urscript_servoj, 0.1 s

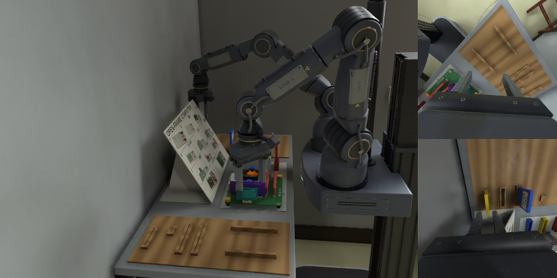R joints -9 49 -35 60 7 72 -106, 600 -321 166, 0 0 -100, -100 1 0, 23. L joints 25 3 10 119 -25 55 -50, 335 332 175, 0 0 -100, 75 67 0, 70. Torso joints 499. Base. Camera 257 1326 679, 18 -92 -35, -98 -17 -5
servoj([-0.1581, 0.8551, -0.6093, 1.0401, 0.1178, 1.2515, -1.8414]) # right
rq_move(201) # right
servoj([0.4404, 0.0608, 0.1743, 2.0753, -0.4290, 0.9566, -0.8679]) # left
rq_move(93) # left
set_torso([0.499])
set_base([0.000, 0.000, 0.0000])

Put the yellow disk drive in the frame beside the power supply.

servoj([-0.1391, 0.8830, -0.5964, 1.0623, 0.1224, 1.1944, -1.8452]) # right
